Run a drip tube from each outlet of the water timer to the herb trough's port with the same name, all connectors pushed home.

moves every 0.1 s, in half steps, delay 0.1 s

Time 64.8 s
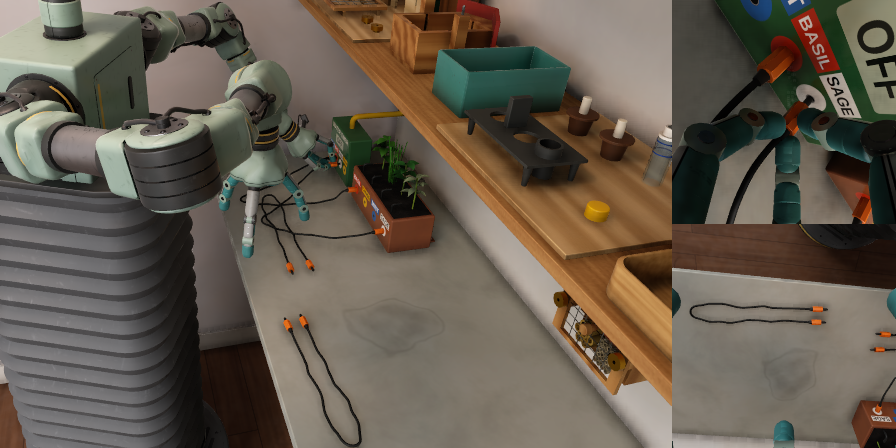C534 R477653478500600500512500599142t500418647i571541647m429541647e459589410 L510728671569569521566428521010t500519646i510498645m491498644e432626658

L504494500
L510492503
L514490505
L518488505
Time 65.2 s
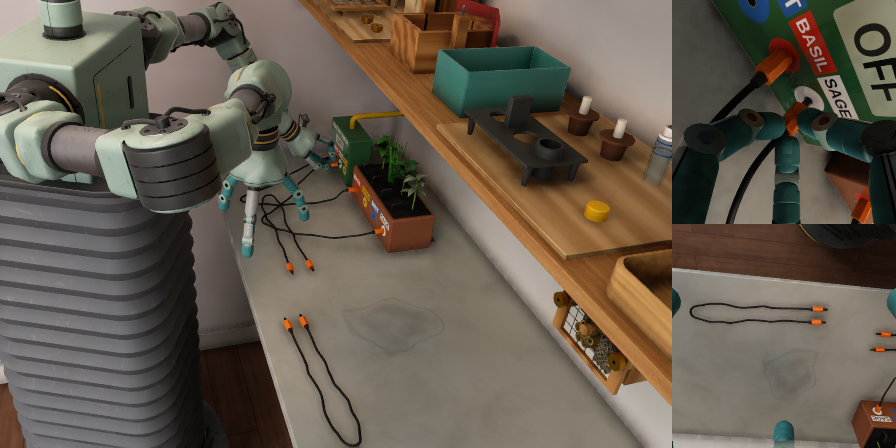C534 R477653478500600500512500599142t500418647i571541647m429541647e459589410 L510727671569569521566428521010t500519646i509497645m491497644e432626657

L520488506502500494500
L520492504505500490500
L518494505508500479500
L516496503511500467500i489505494m512505494
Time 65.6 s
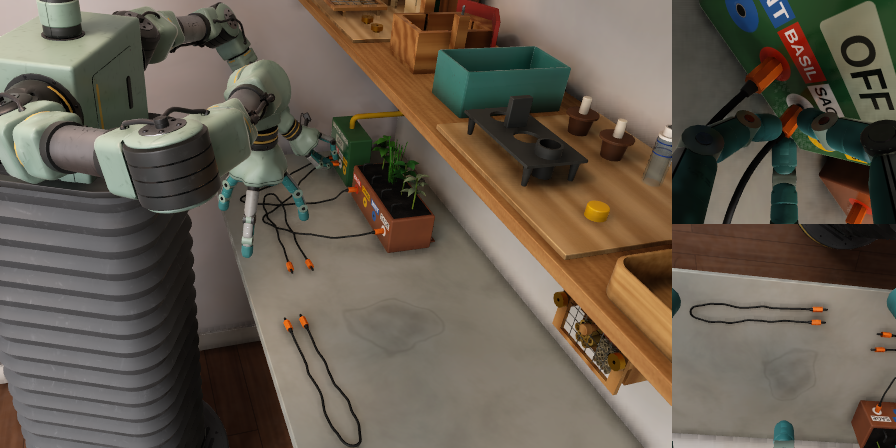C534 R477652478500600500512500599142t500418647i571541647m429541647e459589410 L512726672571567522564426520011t500519646i509494645m490494645e433626657

L514498503514500457500m512507494
L516500501514500455500i489507494m512508493
L520496502509500465500
L526490504506500474500i489505494m512506494
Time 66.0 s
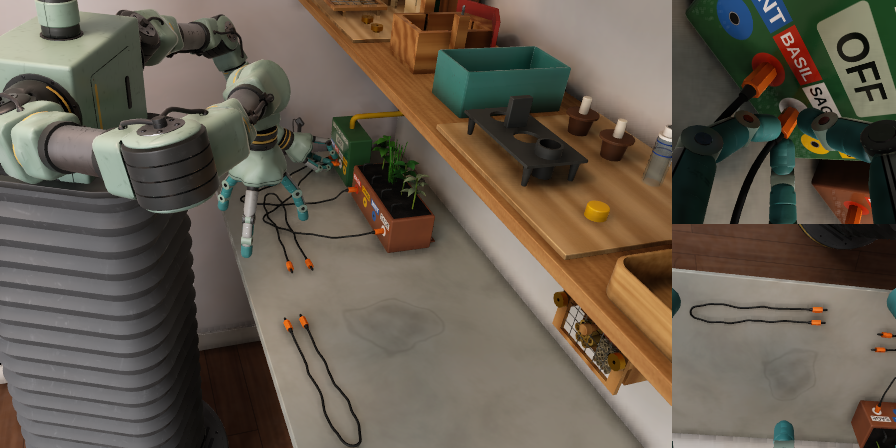C534 R477652478500600500512500599142t500418647i571541647m429541647e459589410 L512727672583549526547413514012t500519646i509494645m490493645e433633656

L526488506
L522486504
hold
hold
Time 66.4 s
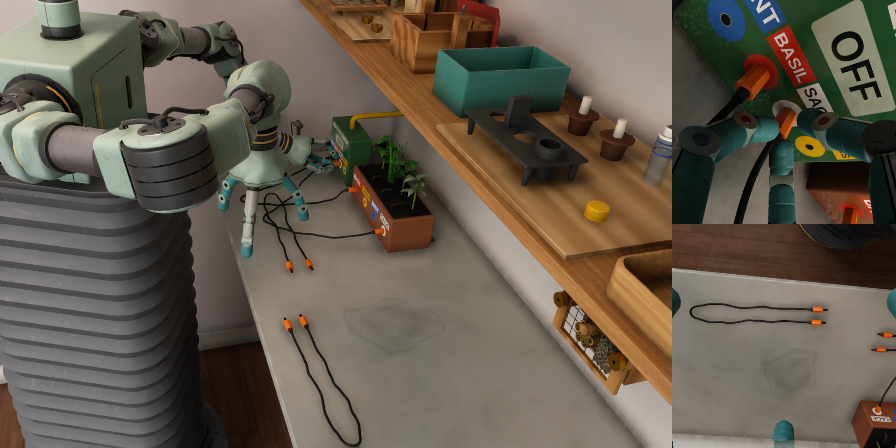C534 R477653478500600500512500599142t500418647i571541647m429541647e459589410 L513727672586543526541410513013t500519646i509492645m490492645e434637654

hold
L516494503
L510500501
L498506498
L490510495
L488508495
